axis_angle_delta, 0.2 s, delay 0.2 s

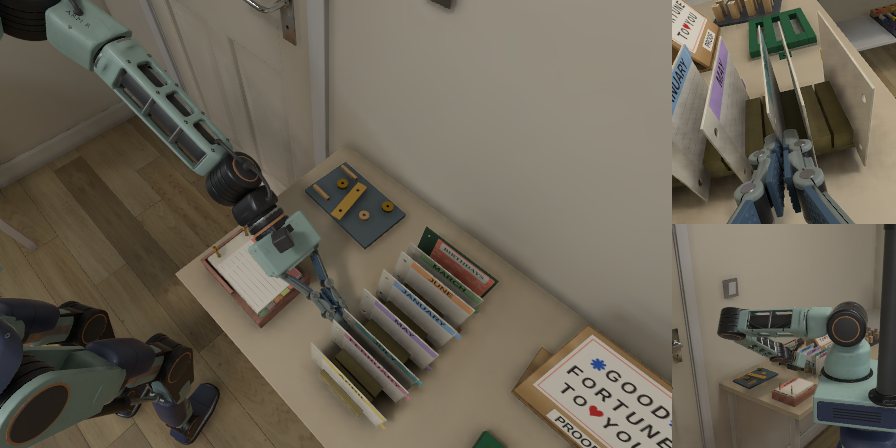R 239 -530 66, -37 -78 -51, -91 41 3, 2. Base. Camera 56 -579 676, 49 17 -86, 35 -94 2

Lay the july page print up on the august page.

position: 0.1 0.2 0.7; gripper: 0.0
base: 0.0 0.0 0.0
